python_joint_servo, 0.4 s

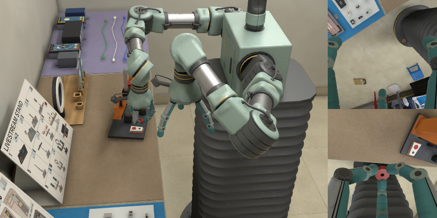R joints 97 1 -100 95 -119 105 -8, 429 57 984, 3 -13 -99, -37 -92 10, 18, tips 0 -17 145, 14 8 144, -15 8 145. L joints 120 72 -81 127 -119 149 -89, 303 350 1189, 0 0 -100, 0 -100 0, 142, tips 0 82 147, 71 -41 147, -71 -41 147. Torso joints 405. Base. Camera 433 1345 1959, -6 -81 -59, -100 8 -1
right.servo_j([1.687, 0.012, -1.741, 1.664, -2.079, 1.838, -0.141])
right.gripper.move(0.018)
right.move_thumb(0.000, -0.017, 0.145)
right.move_index(0.014, 0.008, 0.144)
right.move_middle(-0.015, 0.008, 0.145)
left.servo_j([2.095, 1.261, -1.415, 2.213, -2.082, 2.602, -1.554])
left.gripper.move(0.142)
left.move_thumb(0.000, 0.082, 0.147)
left.move_index(0.071, -0.041, 0.147)
left.move_middle(-0.071, -0.041, 0.147)
torso.move(0.405)
base.move(0.000, 0.000, 0.000)

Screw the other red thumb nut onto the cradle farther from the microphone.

right.servo_j([1.825, 0.239, -1.765, 1.805, -2.011, 1.805, -0.576])
right.gripper.move(0.019)
right.move_thumb(0.000, 0.009, 0.128)
right.move_index(-0.018, -0.009, 0.119)
right.move_middle(0.020, -0.012, 0.115)
left.servo_j([2.096, 1.263, -1.416, 2.213, -2.083, 2.602, -1.556])
